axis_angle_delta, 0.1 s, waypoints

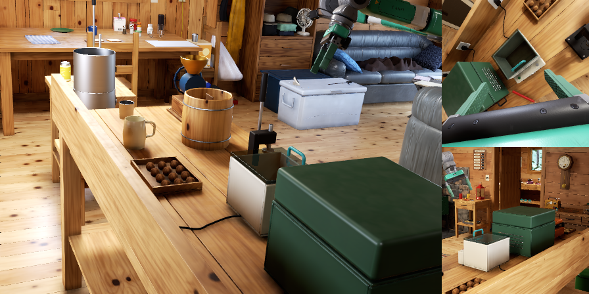R 101 -343 442, -15 -46 -88, -54 78 -32, 110. Base. Camera 709 -1831 751, -49 80 -34, 83 55 8

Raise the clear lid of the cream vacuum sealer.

position: -1.1 -0.8 -2.3; rotation: 0.43 0.26 0.87 12.8
base: 0.0 0.0 0.0
